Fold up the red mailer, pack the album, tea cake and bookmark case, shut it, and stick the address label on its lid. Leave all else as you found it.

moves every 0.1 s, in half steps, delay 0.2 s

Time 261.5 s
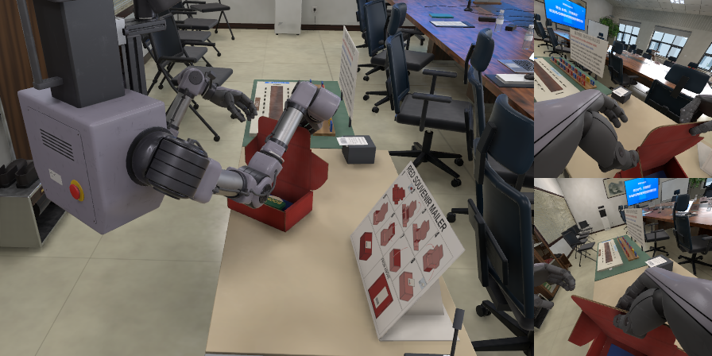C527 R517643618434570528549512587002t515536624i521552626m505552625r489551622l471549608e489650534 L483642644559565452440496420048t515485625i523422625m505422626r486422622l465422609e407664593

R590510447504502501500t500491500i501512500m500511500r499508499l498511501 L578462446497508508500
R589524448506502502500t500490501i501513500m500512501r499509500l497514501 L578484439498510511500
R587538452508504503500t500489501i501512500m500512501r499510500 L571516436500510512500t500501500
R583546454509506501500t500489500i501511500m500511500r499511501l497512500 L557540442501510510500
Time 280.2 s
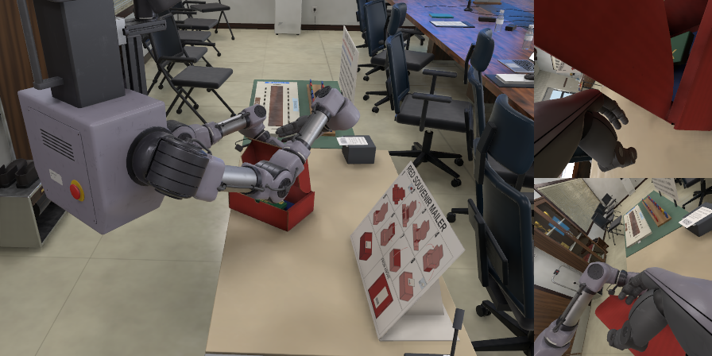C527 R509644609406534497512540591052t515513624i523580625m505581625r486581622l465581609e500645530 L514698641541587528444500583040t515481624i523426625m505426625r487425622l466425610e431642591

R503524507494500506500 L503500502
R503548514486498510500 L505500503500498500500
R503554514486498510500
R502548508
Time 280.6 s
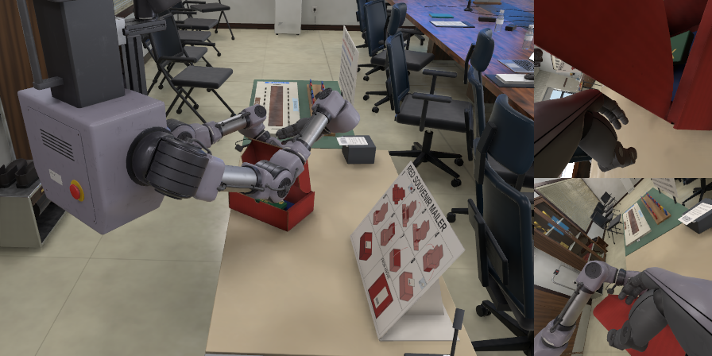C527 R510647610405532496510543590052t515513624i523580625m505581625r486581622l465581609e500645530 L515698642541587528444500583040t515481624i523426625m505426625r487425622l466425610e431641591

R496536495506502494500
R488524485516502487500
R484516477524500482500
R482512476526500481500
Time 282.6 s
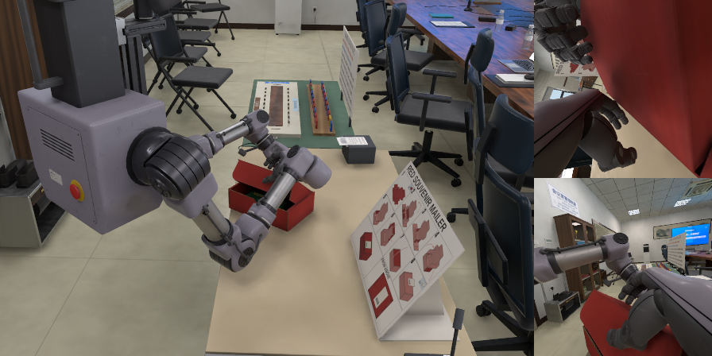C527 R499674597433566533512465593053t516513624i523580625m505581625r486581622l465581609e477680505 L518698633541587528443500582040t515481624i523426625m505426625r487425622l466425610e432649583

R504532505512500493500 Li500499500
hold
Rt496502500
Rt496503500 Li500498500
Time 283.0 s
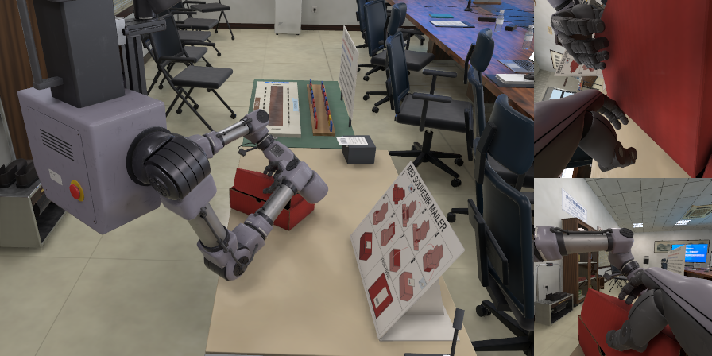C527 R500681597438567541509454588054t516511624i523580625m505581625r486581622l465581609e475683500 L518698633541587528443500582039t515481624i523427625m505426625r487425622l466425610e432649583

hold
R507500507500498500500t496504499 L498500496
R512498510501496498500 L496500495
R512502510504496498500t495505499
R508510505506496494500
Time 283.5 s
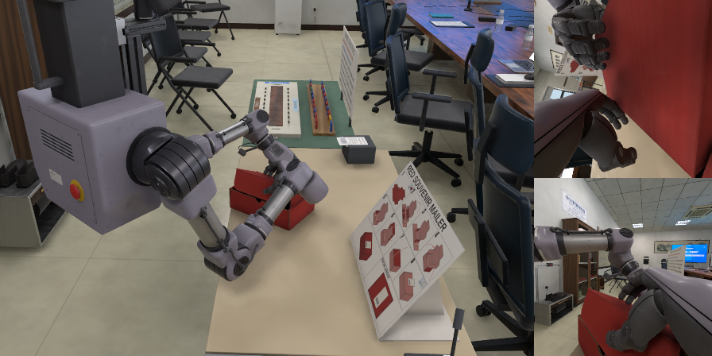C527 R500681597437567541509454588054t516511624i523580625m505581625r486581622l465581609e475683500 L517698633541587529443500582040t515481624i523426625m505426625r487425622l466425610e432649583

R503518499509498494500
R501518496512500493500
Rt494502500 Li500498500
R501504498504500498500
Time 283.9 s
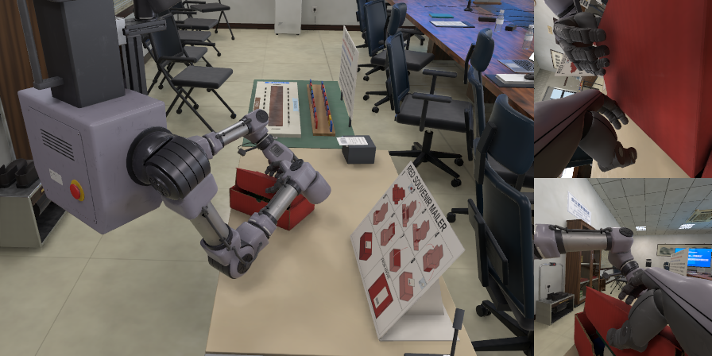C527 R501683598438567542505451587052t516514624i523580625m505581625r486581622l465581609e477682501 L517697633541587529443500582040t515481624i523426625m505426625r487425622l466425610e432650583

R502502501501500498500 Li500497501
hold
Rt496501500
Li500498500
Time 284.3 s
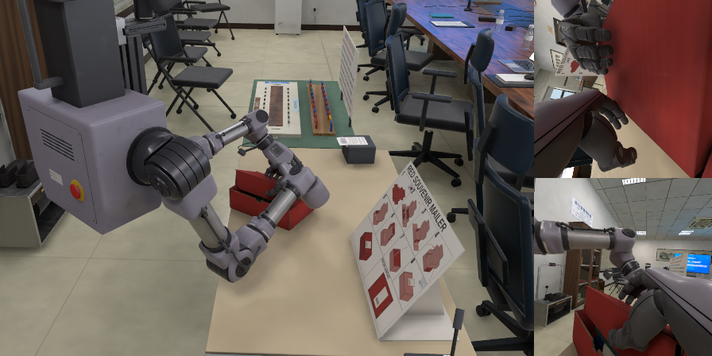C527 R501684598440567544504447585051t514514624i523580625m505581625r486581622l465581609e476683499 L517697633541587529443500582040t515481624i523426625m505426625r487425622l466425610e432650583

R499508497505500496500
R496514492512498493500
R493518488508498496500t497501500
R495516489500500500500
R496510495496500502500
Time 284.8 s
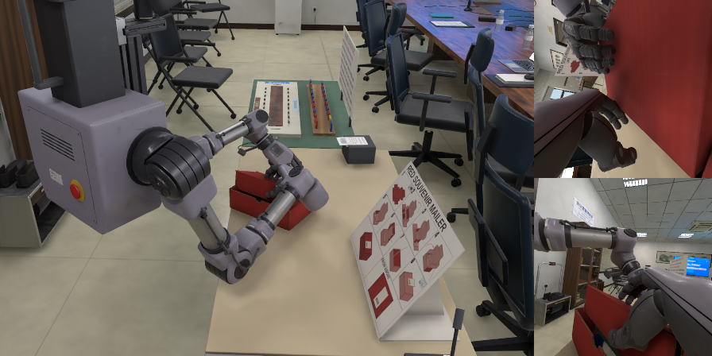C527 R500685597442567547503444583052t513514624i523580625m505581625r486581622l465581609e475684497 L517697633541587529443500582040t515481624i523425626m505426625r487425622l466425610e432650583

R498506496t499502500
Rm500498500r500497500
hold
Rt499503499m500497500r500496500 Li500499499
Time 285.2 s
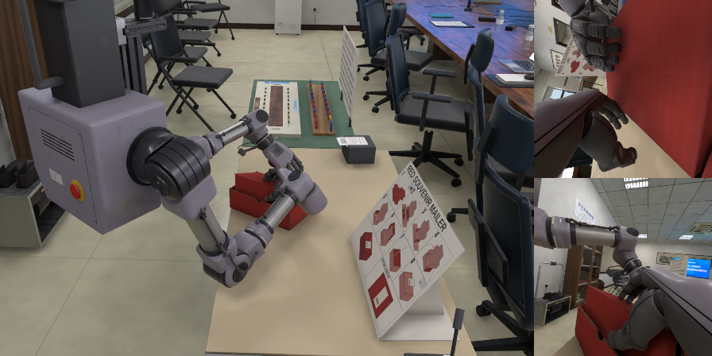C527 R500687596442567547503444583054t513512625i523580625m505582625r486583622l465581609e474685496 L517697633541587528443500582040t515481624i523425626m505426625r487425622l466425610e432650583

Rt500503499i500499500m500498500r500499500l500499500
R500502500495500504500t501507499i500497500l501496500
R501504503488500507500t501511499i500495499m500497499l501495500
R502506504487498508500t500512499i500495499m500496499l500499500
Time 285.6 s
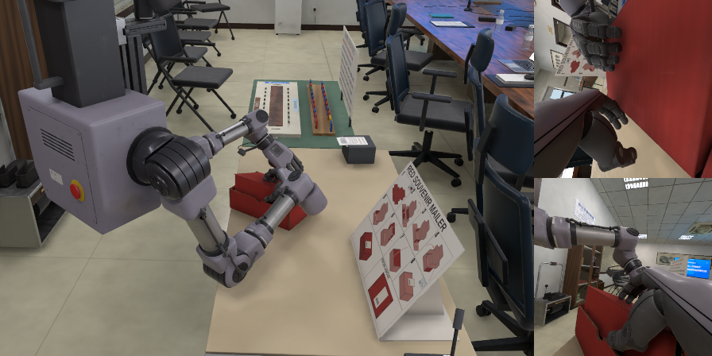C527 R500687596442566547503444583054t514512624i523580625m505582626r486583622l465580609e474685496 L517697633541587528443500582040t515481624i523426625m505426625r487425622l466425610e432650583

R501506503488498507500t499510500i500497500
R502506501491500506500t499506500i500500501m500498500l500499500 Li500497501
Rt499503499i500502500m500499500r500499500l500499500
Rt499503499i500502500
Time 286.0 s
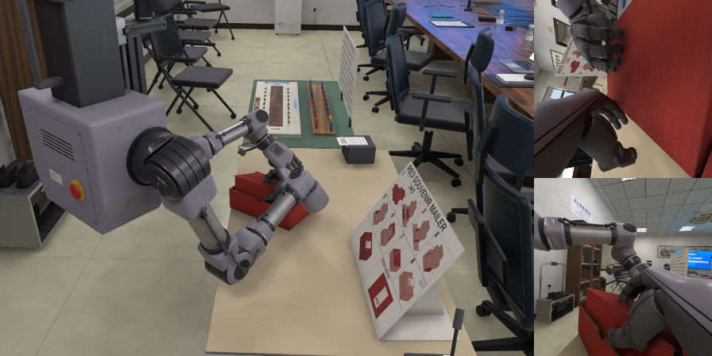C527 R500687596438567542505450587048t515514625i523575625m505580625r486584622l465579609e475684497 L517697633541587529443500582039t515481624i523427625m505426625r487425622l466425610e432650583

R500506500t499503499m500501500
Rt499503500i500501500
Rt500503500i500501500
hold
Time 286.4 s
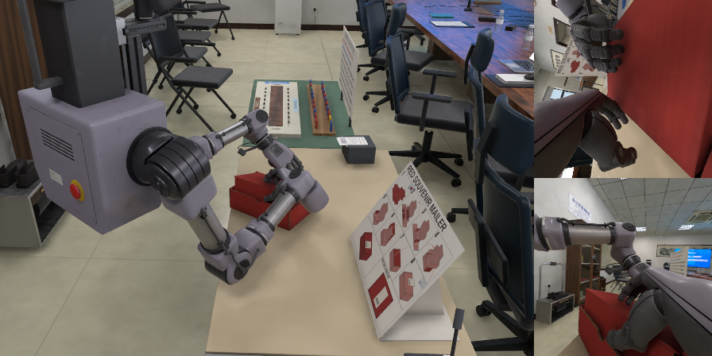C527 R500687596438567542506451587051t515512624i523577625m505580625r486584622l465579609e475684498 L517697633541587528443500582040t515481624i523425626m505426625r487425622l466425610e432650583

Rm500499500
Rt499503500i500502500m500500501r500501500l500500501
R499506494t499497501i501507501m500506501r500505500l499505500
R498508489t499490500i501515501m500513500r499509500l498510499
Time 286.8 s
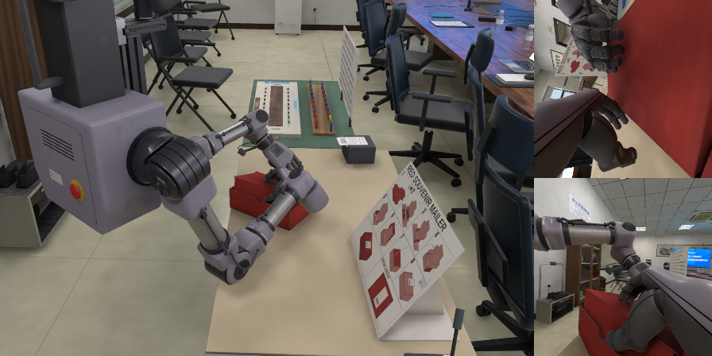C527 R500687596438567542506451587053t516511624i523577625m505580625r486584622l465579609e475684498 L517697633541587528443500582040t515481624i523425626m505426625r487425622l466425610e432650583

R497510486t499487499i502516500m500515499r499512500l497514497 Li500499500
R497510486t500489499l498511497
R496508488m500505500l499507498
R497506486501500498500t500498500r500502500l500501500
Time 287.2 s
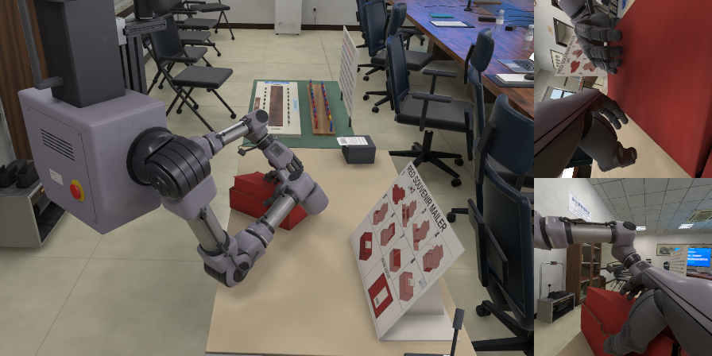C527 R500689594438567541506451587079t515500624i525594626m505594625r485595622l462593607e475685496 L517697633541587528443500582040t515481624i523425626m505426625r487425622l466425610e432650583

R496506476509500494500i500501500
R494508470515500491500r500498500 L494498501
R493510467514500490500 L483484515
R490514472509500494500r500496500 L473472530500498500500
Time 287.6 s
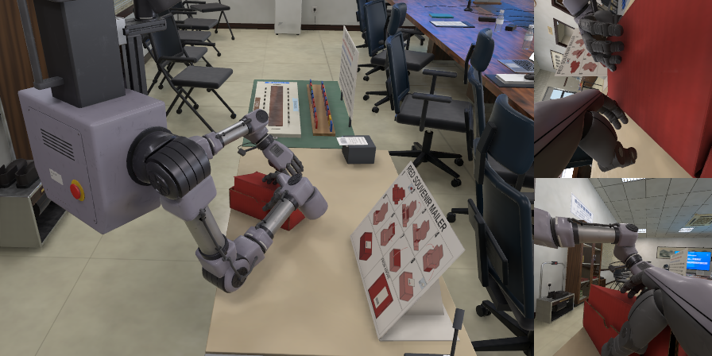C527 R499690590440567544504448585085t515497624i525597625m505597625r484600621l462596606e474686492 L517697633541587528443500582040t515481624i523425626m505426625r487425622l466425610e432650583

R488518475 L468464541i500501500
R488516482503498499500m500499500r500495501 L469466537
R492512487 L467466536500498500500
Rr500495501 L468468534
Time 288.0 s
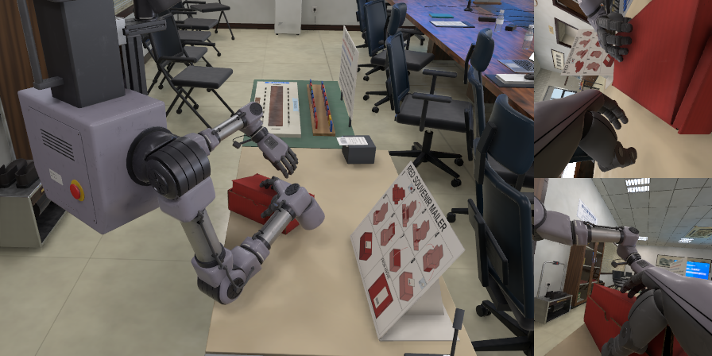C527 R497692585443566548502442582086t515497624i525597625m505597625r484599621l462596607e472688485 L512692639541587529442500582040t515481624i523425626m505426625r487425622l466425610e429651585

L469468537
R500502500497500501500r501494501 L469466537
L469468537500498500500
R498502499 L473472530
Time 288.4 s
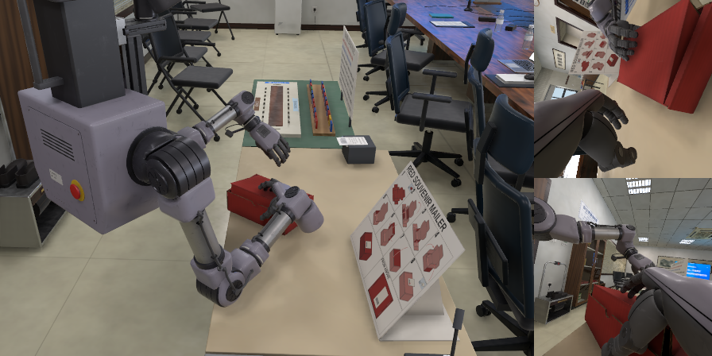C527 R497693584443566549501442581085t515497624i525597625m505597625r485599621l462596606e472688483 L505685646541587529442500581040t515481624i523425626m505426625r487425622l466425610e426650590

L485484516
Rr501494501 L495496504
hold
hold
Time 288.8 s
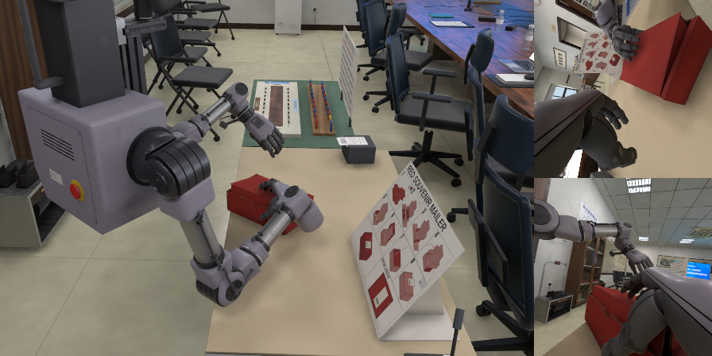C527 R497693584443566548501442581085t515497624i525597625m505597625r485598622l462595607e472688483 L501680652540587529441500581040t515481624i523425626m505426625r487425622l466425610e423648595

hold
hold
R499506497
R498510496
R498512496
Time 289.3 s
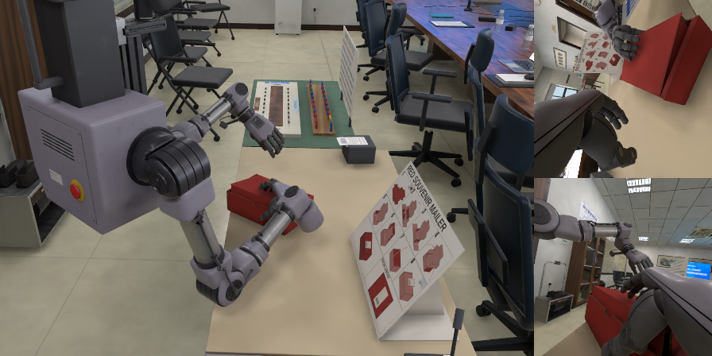C527 R497693584443566548501442582085t515497624i525597625m505597625r485597622l462595607e472688483 L501680651540587529441500581040t515481624i523425626m505426625r487425622l466425610e423648595

R498512496
R498512496
R496512495r500496500
R496510495
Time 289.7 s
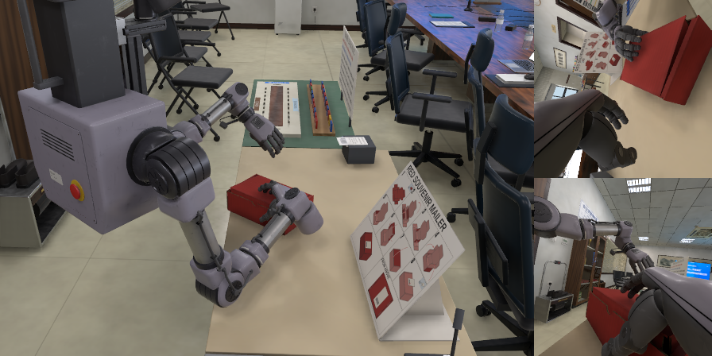C527 R496695584443566548501442582085t515497624i525597625m505597625r485596622l462595607e471689483 L501680651540587529441500581040t515481624i523425626m505426625r487425622l466425610e423648595

R496512495
Rr500497500
hold
hold
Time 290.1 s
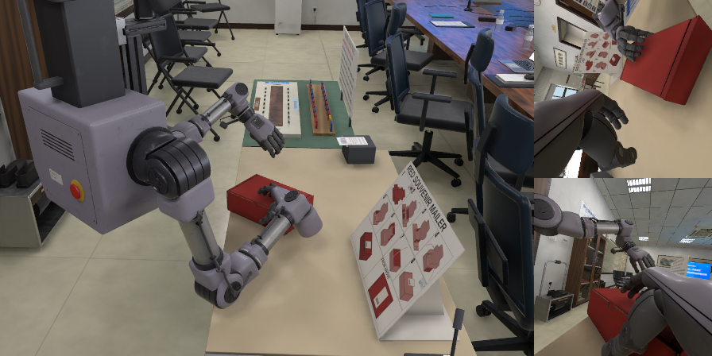C527 R496697583443566548501442582085t515497624i525597625m505597625r485596622l462596606e471689482 L501680651540587529441500581040t515481624i523425626m505426625r487425622l466425610e423648595

R500504500r500499500
R500508500
R500512500
R498516499r500499500
R498516499r500499501l500498501
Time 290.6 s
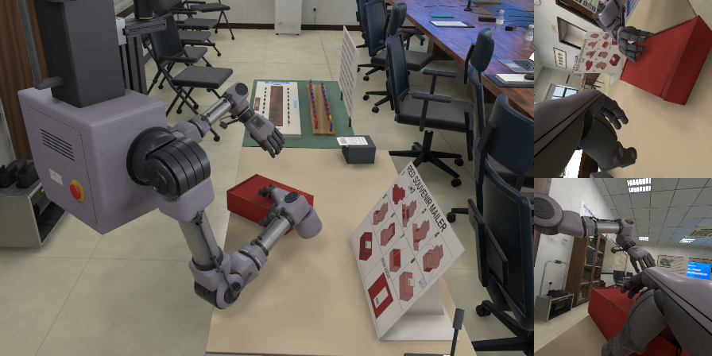C527 R496698583443566548501442581085t515497624i525597625m505597625r485596621l462596606e471689482 L501680651540587529441500581040t515481624i523425626m505426625r487425622l466425610e423648595

hold
R500514500l501496502
hold
Rr500496501l501495502
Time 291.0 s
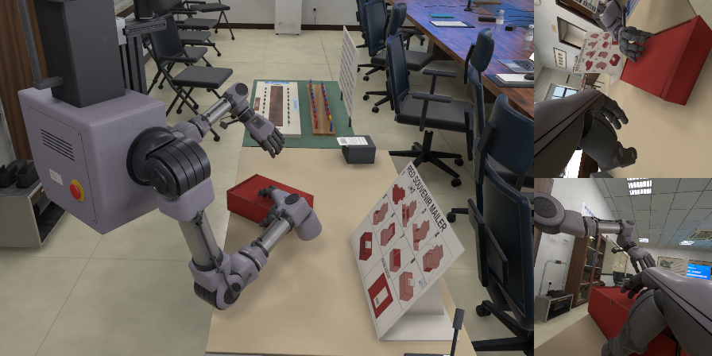C527 R496698583443566549501441580085t515497624i525597625m505597625r485598621l461598606e471689481 L501680651540587529441500581040t515481624i523425626m505426625r487425622l466425610e423648595

hold
R498510499r500495501l501494502
R498504499l501494503
R498500499
R498498499l501494503 L498500499
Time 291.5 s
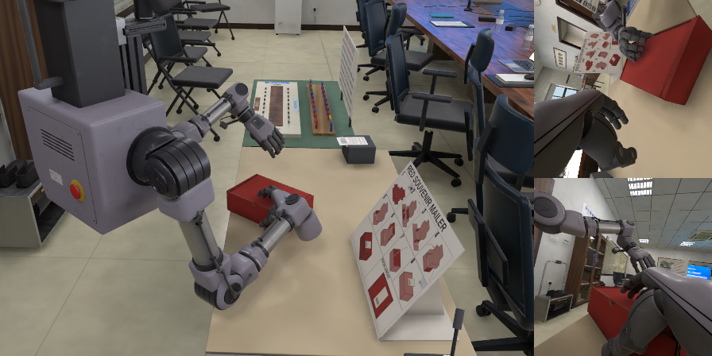C527 R496699583444566550500440580085t515497624i525597625m505597625r485598621l461597606e471689481 L501680651540587529441500581040t515481624i523425626m505426625r487425622l466425610e423648595

R498498499
R498498499l501495502
R498498499
R498498499
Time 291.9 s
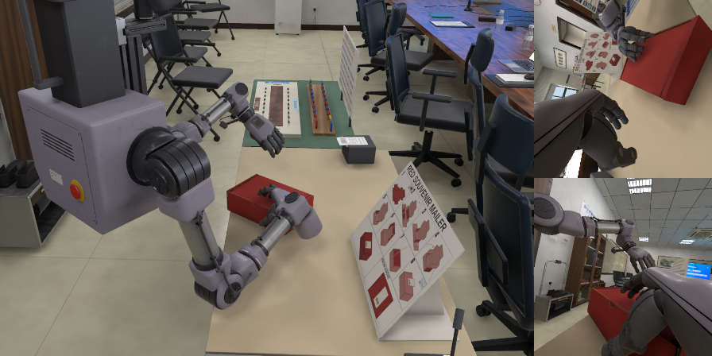C527 R496698583443566549501442581085t515497624i525597625m505597625r485595622l462594607e471689482 L501680651540587529441500581040t515481624i523425626m505426625r487425622l466425610e423648595

R498496499r500502500l500498501
R498496499l500499500
R498494499r500503499
R500492500
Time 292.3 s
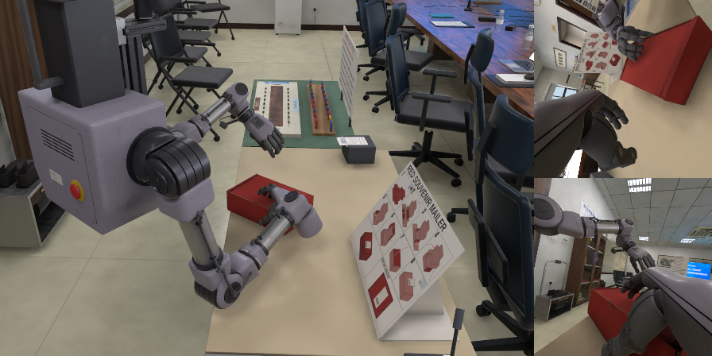C527 R496697583443567548501442582085t515497624i525597625m505597625r485594622l462592608e471689482 L501680651540587529441500581040t515481624i523425626m505426625r487425622l466425610e423648595

R500490500l500501500
R500486500l499506498
R500486500l499507497
hold
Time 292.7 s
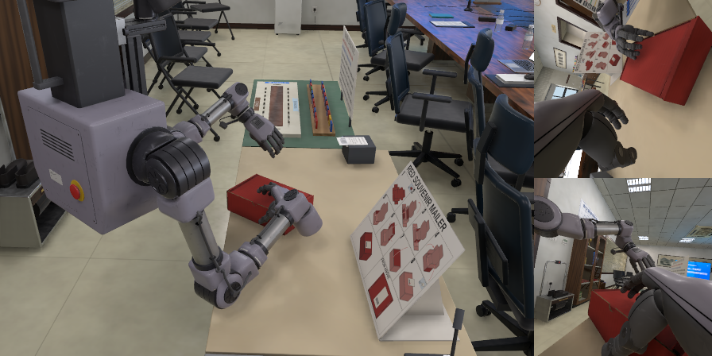C527 R496695583443566548501443582085t515497624i525597625m505597625r485597621l463589609e471689482 L501680651540587529441500581040t515481624i523425626m505426625r487425622l466425610e423648595

hold
hold
R487504494
R473506487
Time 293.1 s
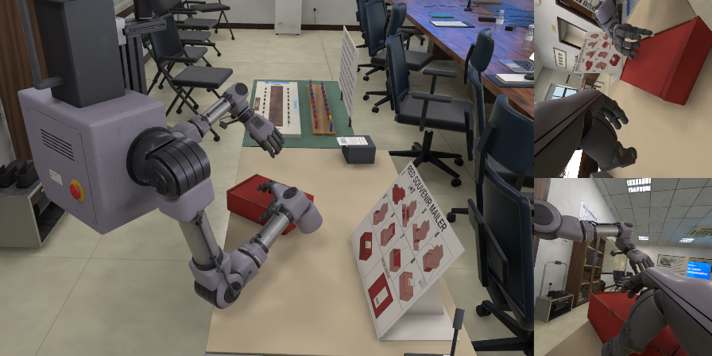C527 R496693583443566548501443582085t515497624i525597625m505597625r485597621l462592608e471689482 L501680651540587529441500581040t515481624i523425626m505426625r487425622l466425610e423648595

R465508484
R467510485
R479514491
R491516496
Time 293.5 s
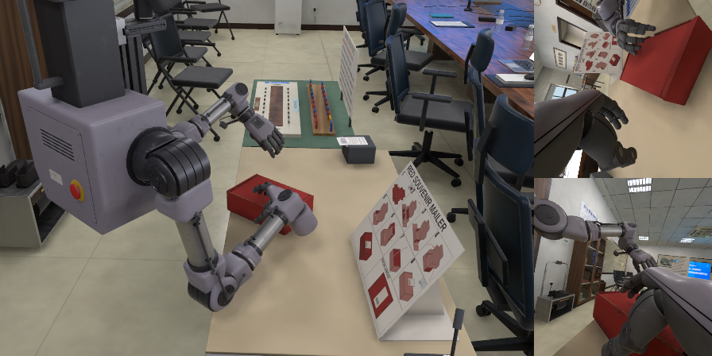C527 R491694581443566548502442582085t515497624i525597625m505597625r485597621l462592608e466690480 L501680651540587529441500581040t515481624i523425626m505426625r487425622l466425610e423648595

R498512499
hold
hold
hold
